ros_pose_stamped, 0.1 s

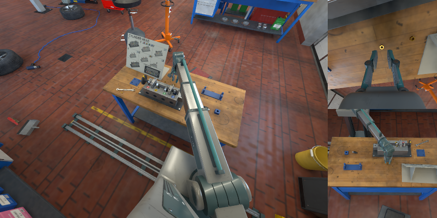R 697 437 58, 0 0 -100, 16 99 0, 26. Base. Head 27 60. Camera 14 200 777, 45 23 -87, 46 -89 0
pose: {position: {x: 0.6974, y: 0.4367, z: 0.0583}, orientation: {x: -0.083, y: -0.997, z: 0.000, w: 0.001}}
gripper: {position: 0.0257}
base: {forward: 0.0000, left: 0.0000, turn_left: 0.000}
head: {pan: 0.474, tilt: 1.046}

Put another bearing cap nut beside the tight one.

pose: {position: {x: 0.6961, y: 0.4349, z: 0.0273}, orientation: {x: -0.075, y: -0.997, z: 0.000, w: 0.002}}
base: {forward: 0.0000, left: 0.0001, turn_left: 0.000}
head: {pan: 0.473, tilt: 1.046}
